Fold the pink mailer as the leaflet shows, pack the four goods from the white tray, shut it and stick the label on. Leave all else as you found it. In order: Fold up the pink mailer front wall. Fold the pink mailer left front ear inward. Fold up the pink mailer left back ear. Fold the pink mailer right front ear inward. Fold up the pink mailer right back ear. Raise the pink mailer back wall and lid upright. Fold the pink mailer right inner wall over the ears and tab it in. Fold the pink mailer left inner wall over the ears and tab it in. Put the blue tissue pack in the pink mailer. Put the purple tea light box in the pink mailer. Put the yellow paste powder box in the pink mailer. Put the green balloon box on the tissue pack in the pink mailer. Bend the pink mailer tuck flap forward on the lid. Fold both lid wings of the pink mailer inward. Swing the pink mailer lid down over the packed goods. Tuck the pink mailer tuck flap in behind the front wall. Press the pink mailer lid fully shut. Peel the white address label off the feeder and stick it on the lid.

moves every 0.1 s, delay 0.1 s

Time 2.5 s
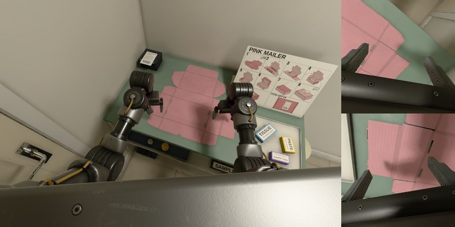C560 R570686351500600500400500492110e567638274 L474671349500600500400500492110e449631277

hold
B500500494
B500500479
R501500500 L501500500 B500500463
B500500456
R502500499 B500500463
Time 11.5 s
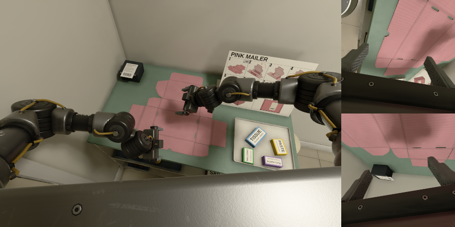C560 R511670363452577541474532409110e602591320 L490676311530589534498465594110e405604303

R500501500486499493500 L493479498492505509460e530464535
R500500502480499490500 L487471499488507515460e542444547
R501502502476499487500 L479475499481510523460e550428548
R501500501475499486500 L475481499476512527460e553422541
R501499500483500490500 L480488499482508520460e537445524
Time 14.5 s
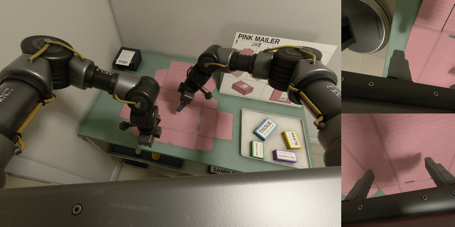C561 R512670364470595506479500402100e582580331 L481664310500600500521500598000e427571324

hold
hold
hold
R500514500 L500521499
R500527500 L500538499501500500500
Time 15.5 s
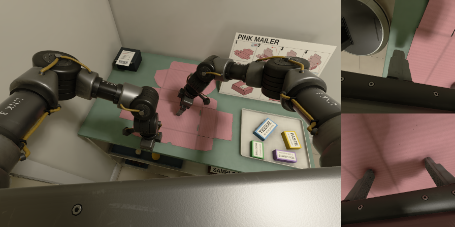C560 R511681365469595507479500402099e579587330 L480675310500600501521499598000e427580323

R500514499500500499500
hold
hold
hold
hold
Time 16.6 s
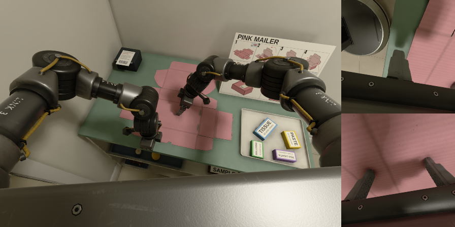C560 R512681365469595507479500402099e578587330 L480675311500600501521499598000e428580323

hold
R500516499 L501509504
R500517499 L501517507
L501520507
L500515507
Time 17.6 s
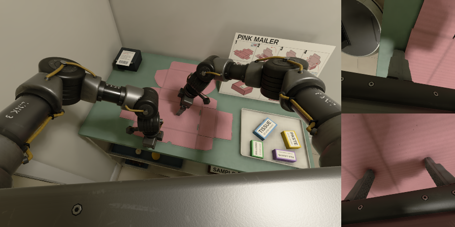C560 R512681366469595507479500402099e578587330 L482682315500600500521500598000e429584322

L501502509502499499500
L501500509507499498500
L501497509513499496500e495497501
L501493510518500496500e495497501
L502489509519500495500e497497501
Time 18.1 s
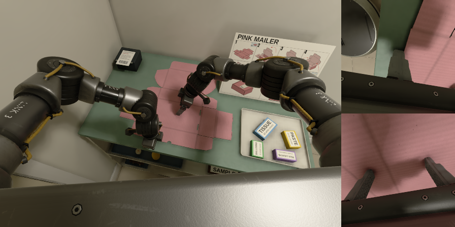C560 R512680366469595507479500402099e578587330 L482681316502599510521490597000e428583322

L502486510517500496500e499497501
L503482513513500496500
L505479519504500499500
L506479525494499501500
L507483532487499503500
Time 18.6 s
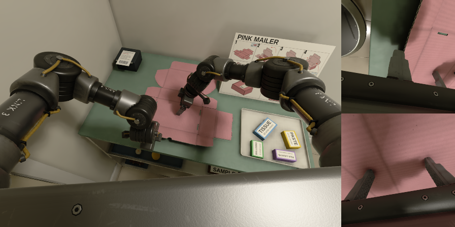C560 R512681366469595507479500402099e578587331 L482673319505596527521473594000e427581324

L509489537485500503500
L510492542485500503500
L508495540486500503500
L508499538490499501500
L507508536
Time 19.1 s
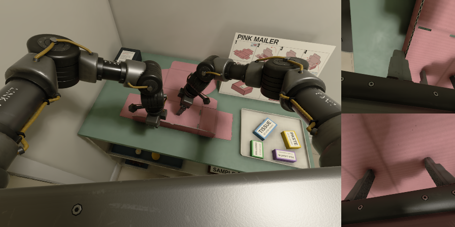C560 R512681365469595507479500402099e578587330 L485667334500600502522498598000e431571326

L507518535
L505524530
L503519520
hold
hold
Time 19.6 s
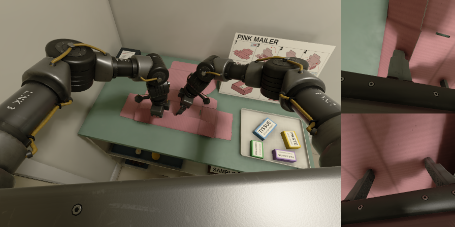C560 R512681366469595507478500402099e578587331 L488673346500600500521500598000e439573326

L498504503
L492492490e485492503
L486479474e473483505
L481471461
L481470460
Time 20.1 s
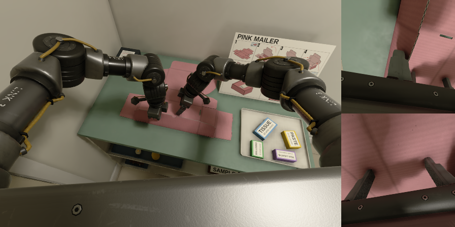C560 R511680365469595507478500402099e578587330 L485667338501600501521499598000e434570327

L487481474
L495493490
L499500500
hold
hold
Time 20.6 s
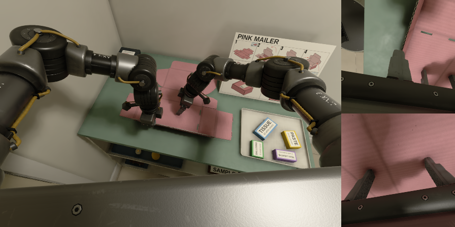C560 R512680365469595507478500402099e578587330 L481660329500600501521499598000e426566327

hold
hold
L500502502
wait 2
R499503499500500499500 L501502502507501499540
R499491500500501499500 L503502502514501497500
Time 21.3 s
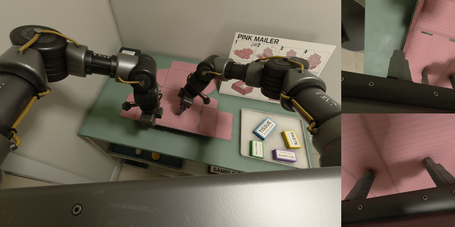C560 R512680365469595507478500402099e578587330 L481660329500600501521499598000e426566327

R499488501 L504501500518501496500
L505500499517501496500
L505504499514501496500
L504512503511500497500
L503522508
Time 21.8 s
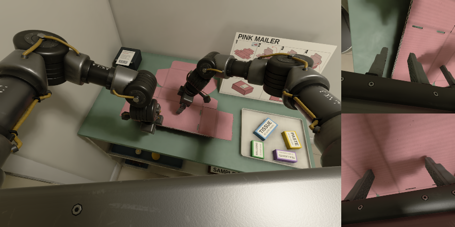C560 R512677365470595507478500403100e579585330 L483661329506596527521472594040e426568326

R500501501 L502527510
L501520507
hold
hold
L501500499500500500460
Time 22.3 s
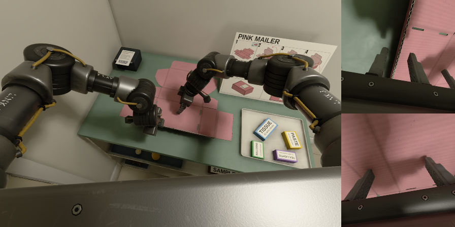C560 R512677364470595507478500403100e580585330 L484669331507595530521469593040e426576323

hold
hold
hold
hold
hold
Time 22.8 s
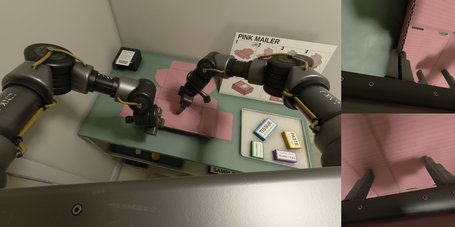C560 R512677364470595507478500403100e580585329 L484669331507595530521469593003e426576323

R499500497500499500500 L499500498
R493500486500495500500e500498501 L500500488500497500500e506500500
R486500472500489500500e499499500 L500500476500493500500e513504500
R482500464500486500500e498501500 L500501467500491500500e518507499
R483500464500486500500e497502500 L500501465500490500500e525502500
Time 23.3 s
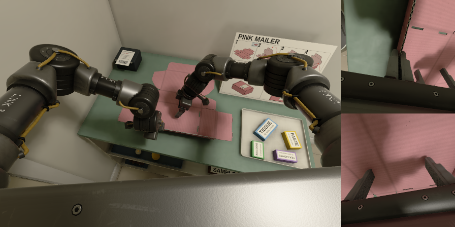C561 R508677357469595504487500401100e580585329 L485669325505595531515468594002e428576323

R489500477500491500500 L500501466499491500500e533493502
L501501470499492500524e537488502
L500501480499495500500e525491501
L500500491
hold
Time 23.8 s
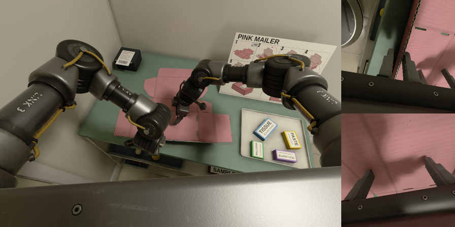C560 R505677350469595501497500400100e578585330 L484670312501595532503468595025e442574324

R499501500 L499497499
R499507500 L497485494e511480504
R500513499 L494473489499500500500e516467505
R500517499 L492473487495500501500e503468507
R501517500 L490483488490499501500e483480506
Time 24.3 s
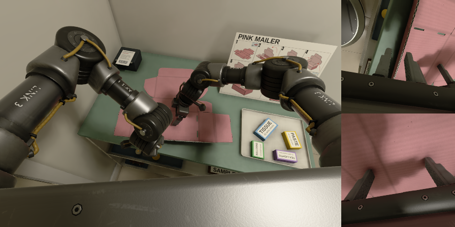C560 R504680350469595501497500400100e578587329 L483663309501595531503469595026e446567326

R500515500 L489493491486499501500
L488499494484500500500
L489501496483500500500
R501515500 L490501496484500500500e466503499
L494500498489500500500e478505498
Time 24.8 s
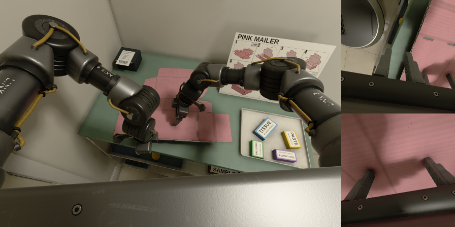C560 R504680351469595501497500400100e577587330 L478660305500600507502493600026e434562328

hold
L499501502
hold
hold
L483509506507501500474
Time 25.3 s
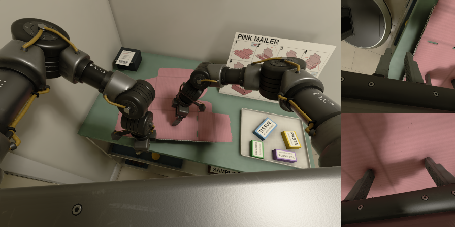C560 R504680351469595501497500400100e577587330 L477660304500600500502500600026e428563328

L467518509514502499500
L460529511518502499500
L466535512518501499500
L477539517517500499500e471546481
L486536523514500499500e468542478
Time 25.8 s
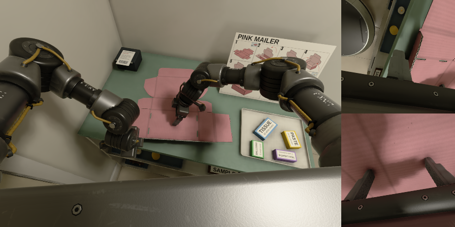C560 R505680351469595501497500400100e577587330 L463671308501597524504476597000e419572324

L487525526509500500500e469523484
L487512526
L490504525
L494501525498500499500
L503500526494500500500
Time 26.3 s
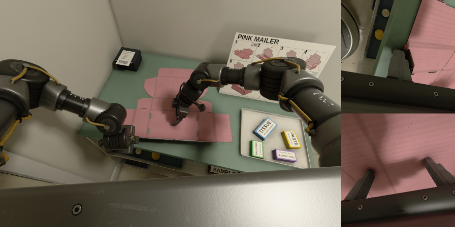C560 R504680351469595501497500400100e577587330 L457680318501594534504466594000e406582317

L511499528489500500500
L521499526485500501500
L527499524482500501500
L532499522482500501500e540491513
L533499518483500501500e542493511
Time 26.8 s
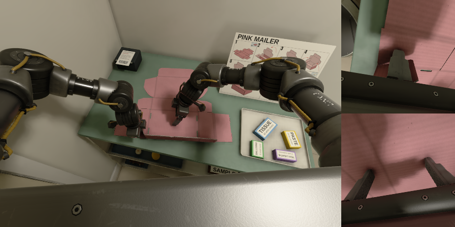C560 R504680351469595501497500400100e577587330 L465679330501599513505487599000e411577321

L535499508489500501500e540499507
L537500497e537502504
L533500484
L526500476
L518499474
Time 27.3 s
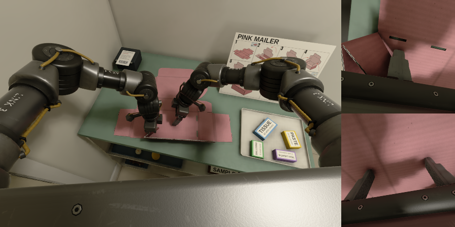C560 R504680351469595501497500400100e577587330 L481678329500600501505499600000e429576325

L513499478
L508499487
L502501499
L493502519
L484501537
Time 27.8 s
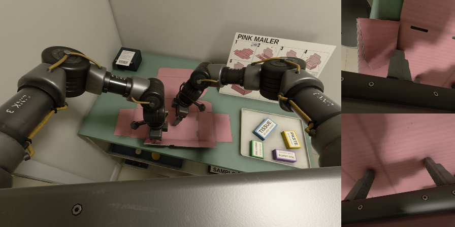C560 R504680351469595501497500400100e577587330 L486677322500600501505499600000e434578324

L472499545
L465497541499500499530
L460494536500498499500e472485502
L457492533500495500540
L457494530499492500540
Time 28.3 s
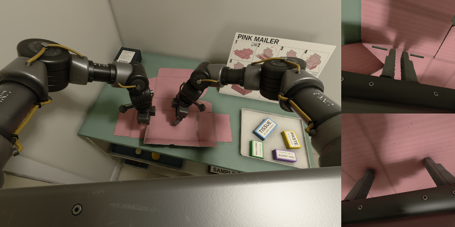C560 R504680351469595501497500400100e577587330 L471675340500600501503499600019e424573325

L455499528497489501540
L455505526495488501540
L457509524494488501529
L472508516496492500500
L488504508
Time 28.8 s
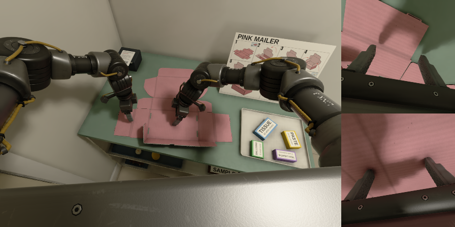C560 R504680351469595501497500400100e577587330 L449676352500600494485506599084e413571323

hold
hold
hold
hold
L500510501
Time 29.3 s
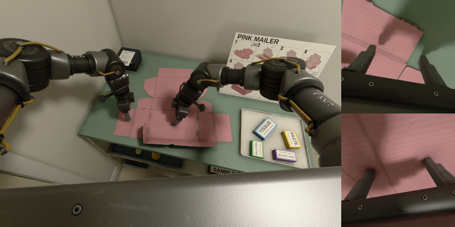C560 R504680351469595501497500400100e577587330 L448676352500600494483506598084e412571323

L500516499
L499517498
L499512500
L499508495
L499504491
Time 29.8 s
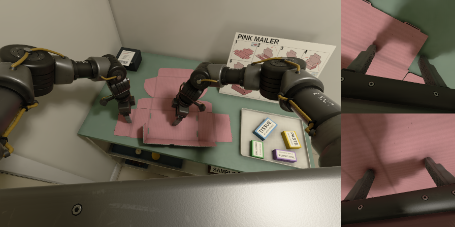C560 R504680351469595501497500400100e577587330 L448681351500600494483506598084e413575322

L499503492
L499502496
L499499498
L500495498
L500491498498500500500
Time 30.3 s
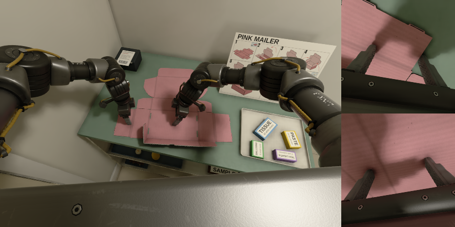C560 R504680350469595501498500400100e577587330 L448680349500600495484505599085e411575321

L501488498
L503485498e498485503
L505481498e499484504
L508478498
L511476497
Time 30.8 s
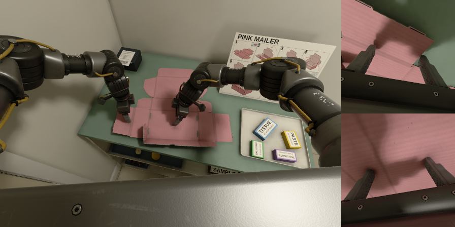C560 R504680350469595501498500400100e577587330 L449673349500600495484505599085e409569323

L515474497
L515476499
L507491508
R501514501 L498506519498502500500
R503505502500502500500 L496513528500513500500
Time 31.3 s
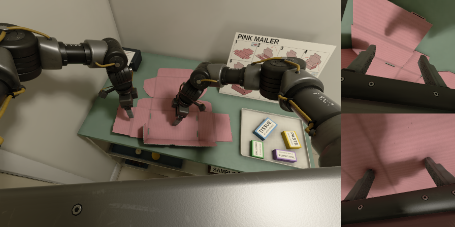C560 R504680351468595501498500400100e577587330 L454663350500600494484506599084e411563325

R506495500500503499500 L501511531502525499500
R513492490500503494500 L505508530504531498500
R519491476500502489500 L507506528504533498500e524496505
R522495464499501486500 L507507526505533499500
R522499462499500485500 L507511528505533498500
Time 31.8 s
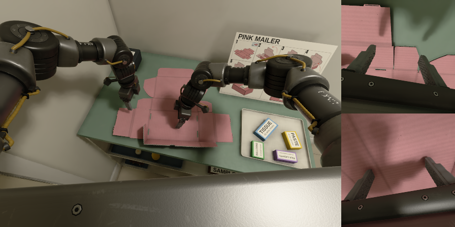C561 R510678344478597501495500400100e579585329 L455668363500600498528502596084e420564325

R515507475499500490500 L509517529505533497500e522517498
R507514491500500495500 L509520528505531497500e521522496
R502518499 L507514518504520498500e514517497
R500517500
R500515499 L501501501501502500500
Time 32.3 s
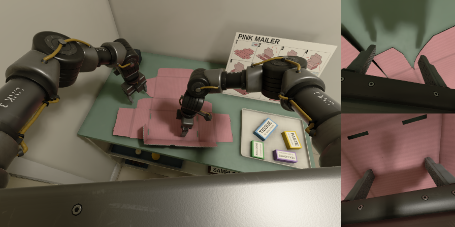C560 R515681336489599501495500400100e578587329 L458675375504600504567494574084e432570325

hold
hold
hold
R501515499
hold
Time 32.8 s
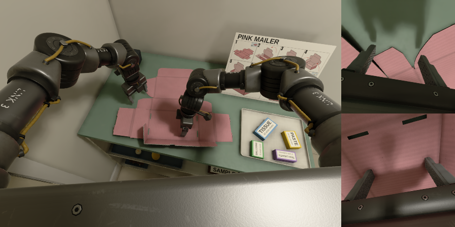C560 R515681337490599501495500400100e577587330 L458675375504600505568494573084e432571326

hold
L500502501
hold
L500501501
hold
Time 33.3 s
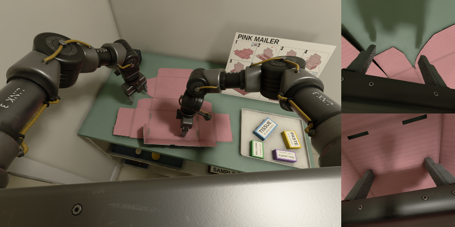C560 R515681337490599501495500400100e577587330 L458675375504600505568494573084e432571326

hold
hold
L501510501500499500500
L501518500
L502520500500499500500
L503514501
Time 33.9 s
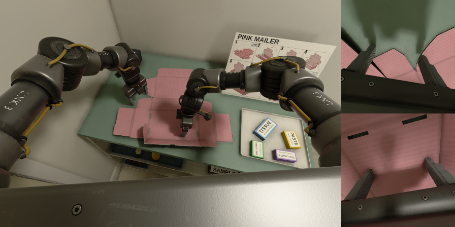C560 R515681337490599501495500400100e577587330 L459679375504600505567493574084e433573326

L508508501
L512504501e510508497
L512503500
L506502501
L505499501
